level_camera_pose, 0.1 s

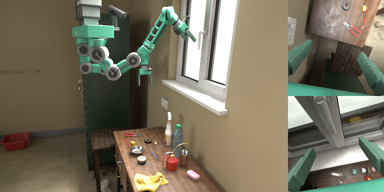R 325 10 1489, 71 67 22, 29 0 -96, 97. L 21 417 1857, 6 98 -20, -95 -1 -32, 104. Base. Camera 875, 1 28 96, 100 -3 0
R581502622571567522529500404097 L505604714506598480405499468104 B500500500

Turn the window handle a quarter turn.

R581499622571567522529500404097 L505601714
